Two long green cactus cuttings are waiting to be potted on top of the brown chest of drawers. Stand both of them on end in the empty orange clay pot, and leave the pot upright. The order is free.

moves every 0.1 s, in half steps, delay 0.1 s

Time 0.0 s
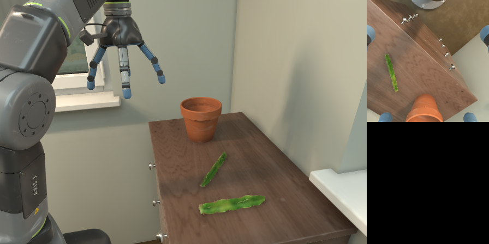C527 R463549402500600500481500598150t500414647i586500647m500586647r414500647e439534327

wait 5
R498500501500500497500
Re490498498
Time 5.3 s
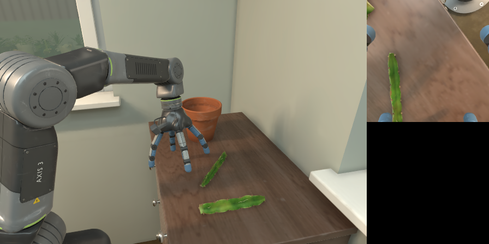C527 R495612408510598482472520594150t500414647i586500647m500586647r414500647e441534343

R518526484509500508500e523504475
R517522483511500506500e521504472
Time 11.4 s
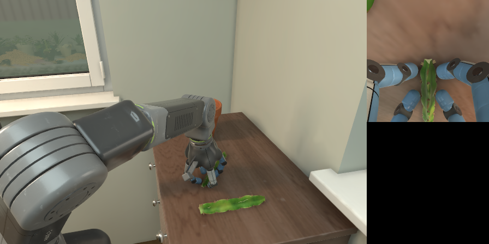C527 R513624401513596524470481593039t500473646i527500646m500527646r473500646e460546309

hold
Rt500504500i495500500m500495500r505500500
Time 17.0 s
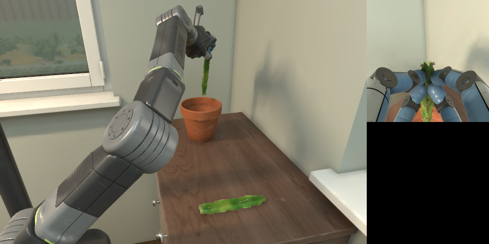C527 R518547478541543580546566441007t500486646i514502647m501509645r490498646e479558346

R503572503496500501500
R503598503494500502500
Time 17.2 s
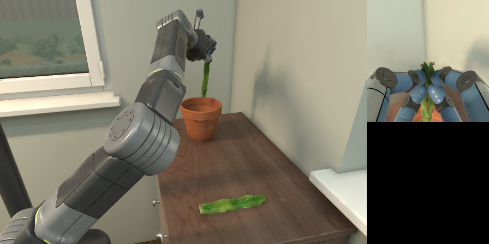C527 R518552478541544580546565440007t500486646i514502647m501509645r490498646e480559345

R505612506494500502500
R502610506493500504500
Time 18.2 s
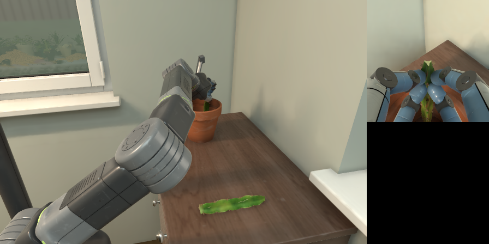C527 R520586480540550577544563436007t500486646i514502647m502508645r491497646e485565341

hold
hold
Rt500507497r509503495
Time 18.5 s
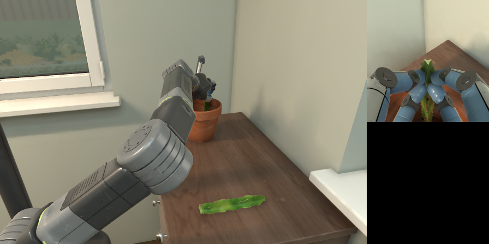C527 R520586480540550577544563436006t500486646i514502647m502508645r491497645e485565342

Rt500502498i492498495m498498498r503503497
Rt500494500i504498498m498510501r491503500
Rt500488501i512498500m498518502r483503501
Rt500487501i514498500m498519502r482503502
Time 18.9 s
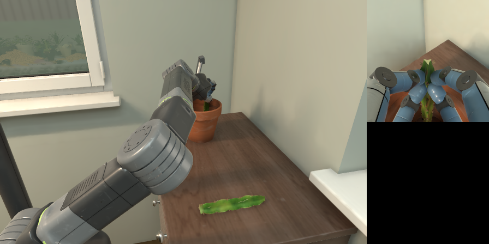C527 R520587480540550577544563436012t500484645i515501646m501511645r488498645e485565342

Rt500491501r486501502
Rt500497500i505500500m500506500r494500500
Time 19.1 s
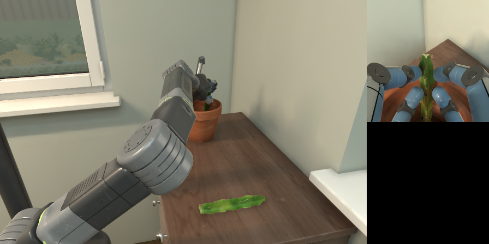C527 R520587480540550577544563436033t500474646i524500646m500524646r476500646e485565342

Rm500502500r498500500
hold
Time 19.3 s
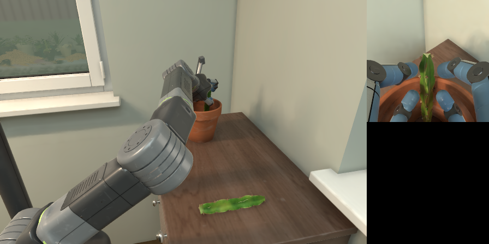C527 R520587480540550577544563436039t500473646i527500646m500527646r473500646e485565342

hold
R498494494
R494486487
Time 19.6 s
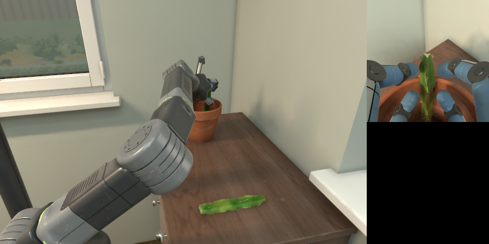C527 R519587480540550577544563436038t500473646i527500646m500527646r472500646e485565341

R485468471
R479450457
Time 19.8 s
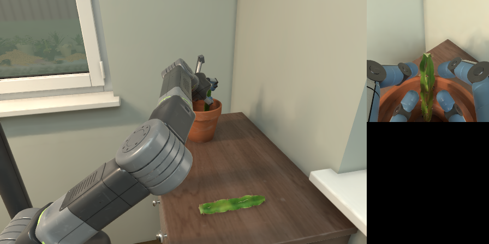C527 R518583477540550577544563436038t500473646i527500646m500527646r472500646e485564339

R473426441498498501500
R477418430491498505500t500499500i502500500m500502500r499500500
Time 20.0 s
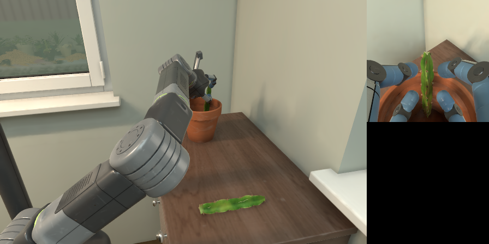C527 R515576471540551577544562436038t500473646i527500646m500527646r472500646e483561335

R496438413469492513500
R520474401446486523500t500497500i503500500m500503500r497500500
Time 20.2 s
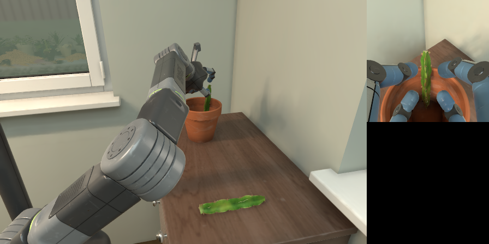C527 R515571463536560572543557430041t500472646i528500646m500529646r472500646e482560331

R538510394432478532500r498500500
R545532395428472536500t500497500i503500500m500503500r497500500
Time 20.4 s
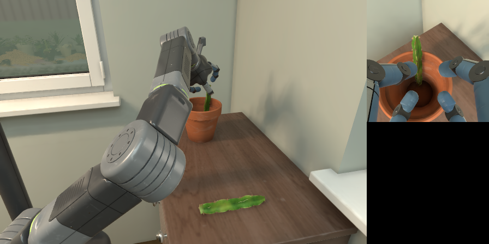C527 R518572455528573563543549424043t500470646i530500646m500530646r470500646e483561333

R553546390431468536500t500498500r497500500
R558556384437466534500t500497500i503500500m500503500r497500500
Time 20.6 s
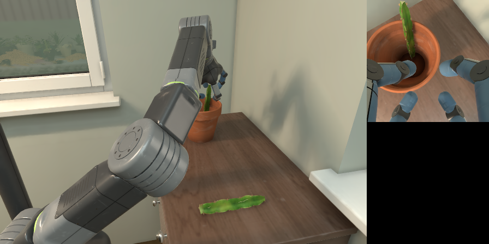C527 R522576445514587547546536419046t500469646i531500646m500531646r469500646e484563340

R561562378445466529500t500497500i503500500m500503500r497500500
R561564378454466524500t500497500i503500500m500503500r497500500
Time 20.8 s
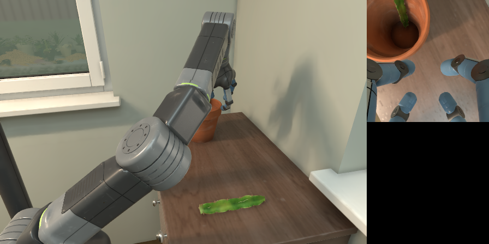C527 R527581434501595532552527419050t500467646i533500646m500533646r467500646e485565345

R561564378464468520500t500497500i503500500m500503500r497500500e509516516
R560562380470470518500t500497500i503500500m500503500r497500500e504506502
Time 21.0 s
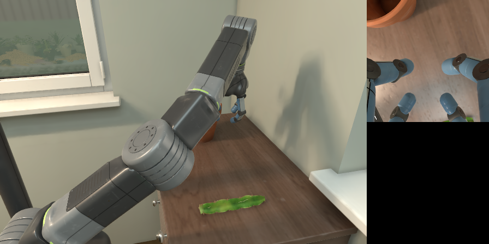C527 R532587423492598520559521422053t500465647i534500646m500534646r466500647e487568346

R560560380478470514500t500497500i504500500m500503500r497500500e503502492
R558556384482470513500t500497500m500503500r497500500e509512487
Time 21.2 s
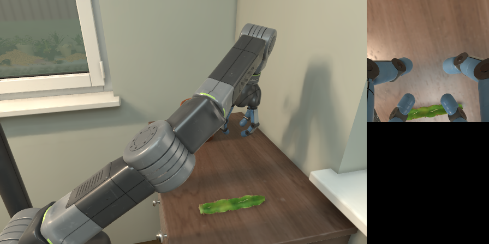C527 R538593412485598512565519426056t500464647i536500646m500536646r464500647e487568345

R555554386486472512500t500497500i503500500m500503500r497500500e512516487
R552554395486474512500i502500500e510516494
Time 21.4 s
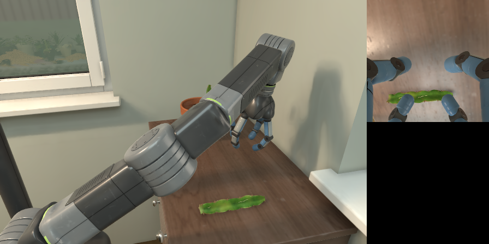C527 R543598401481598506571518432060t500462647i538500646m500538646r462500647e488569344

R545546408488478510500t500497500i503500500m500503500r497500500e504508505
R538540422489480509500t500498500e500502516
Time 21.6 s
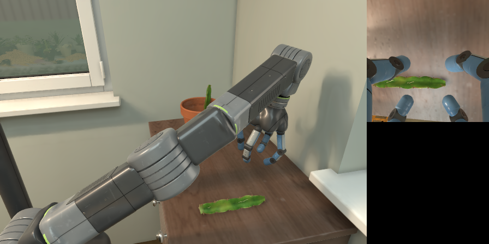C527 R547602391477597501575518436063t500460647i539500646m500539646r461500647e489570343

R532530436494484508500i502500500m500502500r498500500e496500522
R525524449495488507500e497500524
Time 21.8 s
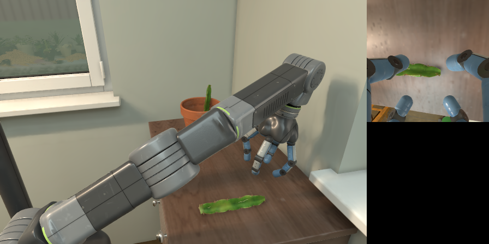C527 R550605385474597497578519440065t500459647i541500646m500540646r460500647e489570345

R518516466497492503500r499500500e497502521
R508508482e498502513
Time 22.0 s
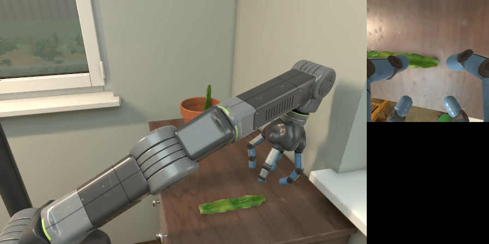C527 R552607381473596495580520443066t500459647i541500646m500541646r459500647e488570347

hold
hold
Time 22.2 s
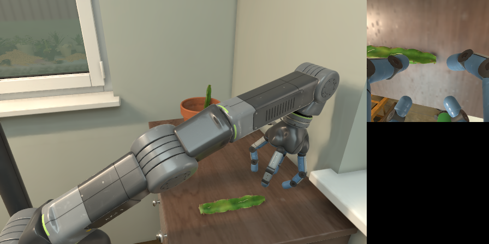C527 R552607381473596495580520443066t500459647i541500646m500541646r459500647e488570348

R502502499
hold
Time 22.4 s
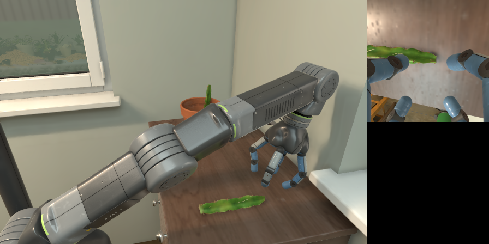C527 R552607381473596495580519443066t500459647i541500646m500541646r459500647e488570348

hold
R487510498t500504500i496500500m500497500r504500500
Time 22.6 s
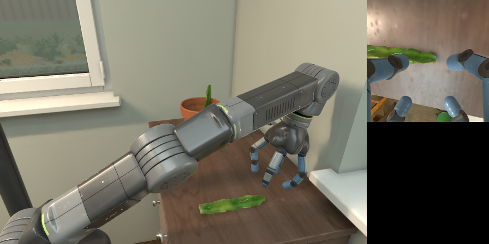C527 R552608381473596495580519443066t500459647i541500646m500541646r459500647e488570348

R475522495t500505500i495500500m500496500r505500500
R459540493t500505500m500496500r505500500
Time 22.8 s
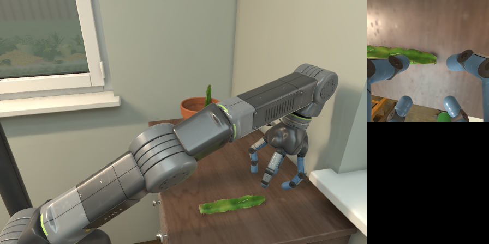C527 R550610380473596495580519443059t500463647i538500646m500538646r462500647e486567344

R451554495t500502500e472456431
R458560494t500501500e485476436
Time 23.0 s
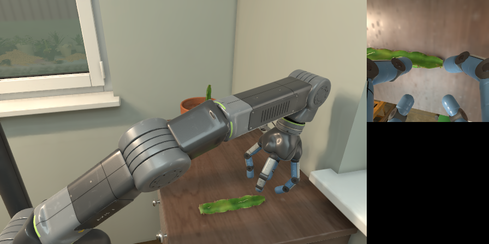C527 R545615379473596495580519443057t500464647i536500646m500537646r464500647e483562338

R475558495t500502500i497500500m500498500r503500500
R492544499t500506498i492500498m500493498r508500498
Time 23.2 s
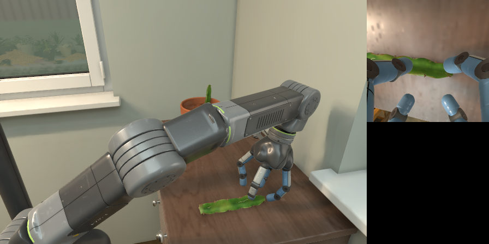C527 R543621379473596495580519443055t500465646i535500646m500536646r465500647e483561333

R497528500t500500501i499500500m500499500r501500500e508510488
R500512500t500498500r498500500
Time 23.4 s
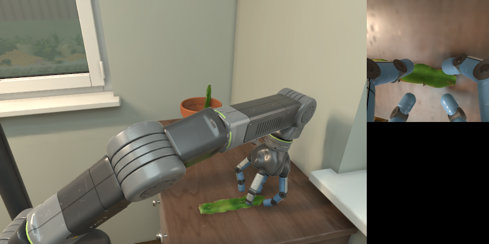C527 R543623379473596495580519443049t500468646i532500645m500533645r469500646e483561332

Rt500497501i504500501r496500501
hold
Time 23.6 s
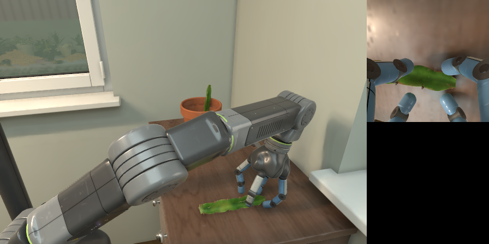C527 R543623379473596495580519443054t500465647i534500646m500535646r465500646e483562331

hold
Rt500502500i498500500m500499500r502500500
Rt500505500i496500500m500496500r505500500
Rt500505500
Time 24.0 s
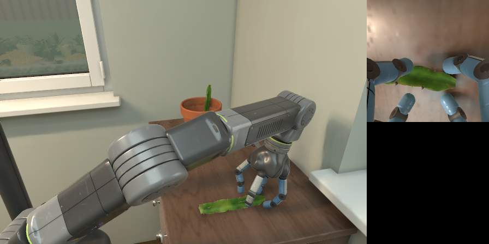C527 R543623379473596495580519443051t500467647i534500646m500534646r467500647e483562331

Rt500505500i496500500m500496500r505500500
Rt500505500i496500500m500496500r505500500
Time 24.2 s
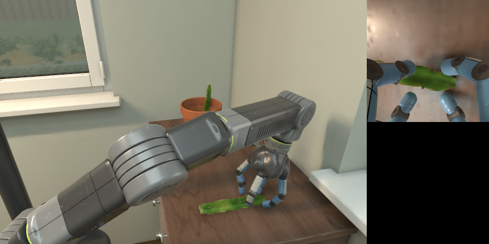C527 R543623379473596495580519443045t500470647i531500646m500532646r470500647e483562331

Rt500505500i496500500m500496500r505500500
Rt500505500i496500500m500496500r505500500
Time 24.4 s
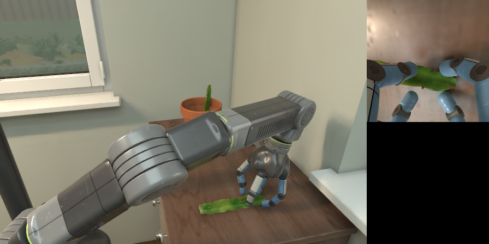C527 R543623379473596495580519443040t500473647i529500646m500529646r472500647e483562331

Rt500505500i496500500m500496500r505500500
Rt500505500i496500500m500496500r505500500
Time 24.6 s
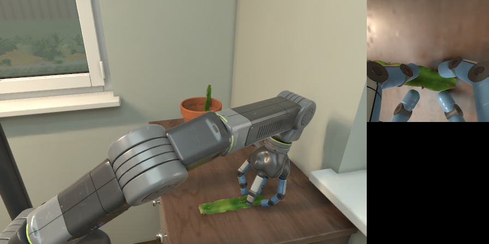C527 R543623379473596495580519443035t500476647i527500646m500527646r475500647e483562331

Rt500505500i495500500m500496500r505500500
Rt500505500i495500500m500496500r505500500
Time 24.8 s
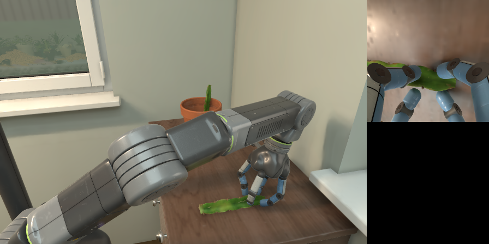C527 R543623379473596495580519443030t500479647i524500646m500525646r478500647e483562331

Rt500505500i495500500m500496500r505500500
Rt500505500i495500500m500496500r505500500
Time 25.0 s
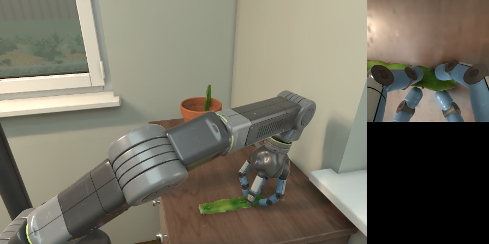C527 R543623379473596495580519443024t500482647i522500647m500523646r481500647e483562331

Rt500505500i495500500m500496500r505500500
Rt500505500i495500500m500496500r506500500
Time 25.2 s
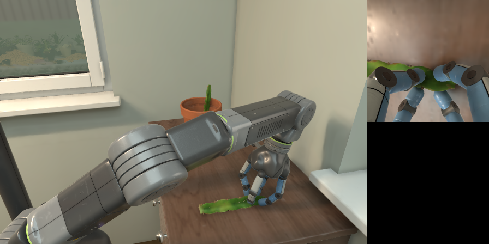C527 R543623379473596495580519443020t500485647i520500647m500521647r483500647e483562331

Rt500505500i500500499m500501500r506500500
Rt500505500r506500500
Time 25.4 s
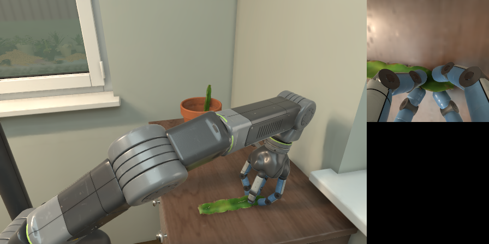C527 R543623379473596495580519443017t500488647i519500647m500521647r486500647e483562331

Rt500502499i496500498m500496499r503500498
Rt500504497i490500497m500491497r508499495
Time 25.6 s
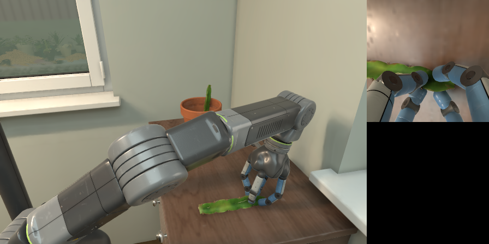C527 R543623379473596495580519443016t500489647i518499646m499521647r487501648e483562331

Rt500506496i487500496m500487495r511499493
Rt500505497i492502497m501490496r508499496
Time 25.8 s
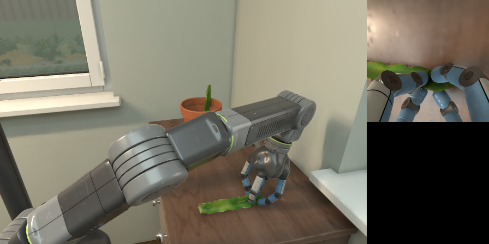C527 R543623379473596495580519443015t500489646i515498646m499521647r488501646e483562331

Rt500505497
Ri498504500r507498497
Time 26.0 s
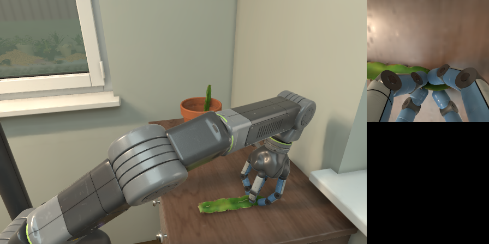C527 R543623379473596495580519443015t500489646i513498645m499521647r488501646e483562331

Rt500505497m501489495r507497497
hold
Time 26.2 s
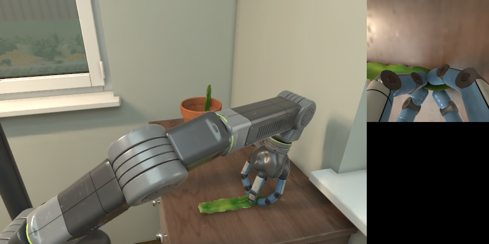C527 R543623379473596495580519443015t500489646i513498645m499521647r489501646e483562331

Ri499505499r506496497
hold
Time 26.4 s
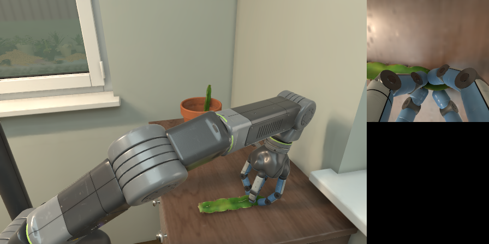C527 R543623379473596495580519443015t500489646i513498645m499521647r488501646e483562331

R500492500
R500480500500500497500
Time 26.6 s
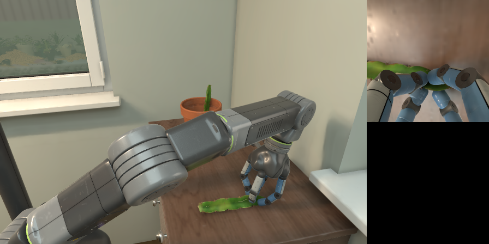C527 R543623379473596495580519443015t500489646i513498645m499520647r489501646e483562331

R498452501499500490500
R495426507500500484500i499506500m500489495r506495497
